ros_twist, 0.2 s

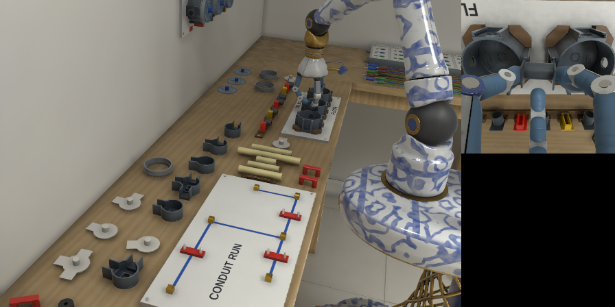R 374 -327 69, -3 2 -100, 50 86 0, 27, tips 0 -27 147, 23 14 145, -9 5 141. Base. Camera 236 1103 655, 23 -84 -49, -96 -29 5

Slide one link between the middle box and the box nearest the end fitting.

twist: {linear: {x: 0.000, y: 0.000, z: 0.000}, angular: {x: 0.00, y: 0.00, z: 0.00}}
gripper: {position: 0.027}
thumb: {thumb_x: 0.000, thumb_y: -0.038, thumb_z: 0.011}
index: {index_x: 0.030, index_y: 0.032, index_z: 0.010}
middle: {middle_x: 0.000, middle_y: 0.000, middle_z: 0.000}
cmd_vel: {linear: {x: 0.000, y: 0.000}, angular: {z: 0.00}}
